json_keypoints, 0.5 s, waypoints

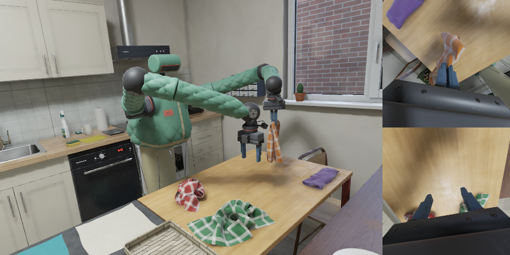R 836 -56 302, 0 0 -100, 100 4 0, 68. L 754 254 394, 0 0 -100, -76 -64 0, 4. Base. Camera 1498 -898 707, -77 60 -23, 63 78 -8
{"right": {"points": [835.6, -55.8, 421.8, 791.4, -57.8, 301.8, 879.8, -54.3, 301.7]}, "left": {"points": [753.3, 254.9, 513.8, 744.6, 246.9, 393.8, 762.6, 262.1, 393.8]}, "base": [0.0, 0.0, 0.000]}

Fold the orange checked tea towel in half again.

{"right": {"points": [836.9, -55.9, 421.8, 791.4, -58.0, 302.3, 879.8, -54.5, 301.3]}, "left": {"points": [714.0, 286.9, 512.3, 702.1, 282.8, 392.3, 726.2, 290.9, 392.3]}}
